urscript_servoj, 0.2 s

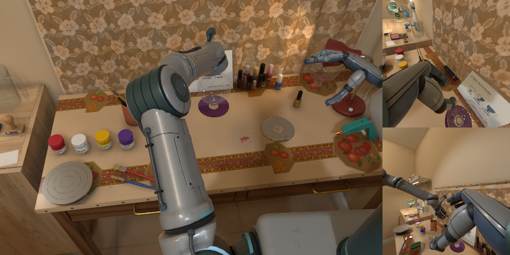R joints 141 67 34 110 37 -45 -55, 510 -107 1118, -9 86 -50, 70 42 58, 93, tips 15 -10 122, 21 103 119, 4 105 123, -13 105 119, -28 101 98. L joints 125 16 29 76 75 55 -41, 746 206 973, 60 -27 -75, -19 -96 19, 36, tips 15 -20 122, 21 -71 123, 4 -72 123, -12 -73 120, -28 -76 108. Torso joints 776. Camera -84 227 1654, 65 -1 -76, -4 -100 -2
servoj([2.4559, 1.1780, 0.5897, 1.9146, 0.6467, -0.7862, -0.9672]) # right
rq_move(0) # right
set_thumb([0.015, -0.010, 0.122]) # right
set_index([0.021, 0.103, 0.119]) # right
set_middle([0.004, 0.105, 0.123]) # right
set_ring([-0.013, 0.105, 0.119]) # right
set_little([-0.028, 0.101, 0.098]) # right
servoj([2.1837, 0.2804, 0.5034, 1.3178, 1.3142, 0.9613, -0.7101]) # left
rq_move(155) # left
set_thumb([0.015, -0.020, 0.122]) # left
set_index([0.021, -0.071, 0.123]) # left
set_middle([0.004, -0.072, 0.123]) # left
set_ring([-0.012, -0.073, 0.120]) # left
set_little([-0.028, -0.076, 0.108]) # left
set_torso([0.776])

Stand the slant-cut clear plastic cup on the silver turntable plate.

servoj([2.4570, 1.1794, 0.5896, 1.9164, 0.6464, -0.7852, -0.9675]) # right
servoj([2.0311, 0.2048, 0.5360, 1.1110, 1.3411, 0.9507, -0.7564]) # left
rq_move(205) # left
set_thumb([0.016, -0.037, 0.117]) # left
set_index([0.020, -0.060, 0.121]) # left
set_middle([0.004, -0.066, 0.121]) # left
set_ring([-0.012, -0.072, 0.120]) # left
set_little([-0.028, -0.073, 0.108]) # left
